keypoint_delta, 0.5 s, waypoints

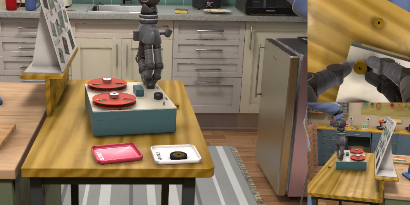R -13 408 1642, -1 100 0, 41 0 -91, 23, tips 0 -23 176, 15 22 178, -15 22 178. Base. Camera 512, 1 29 96, 100 -2 0

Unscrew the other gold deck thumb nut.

R503500500543501501459501499t500500500i500500500m500500500 B500500500
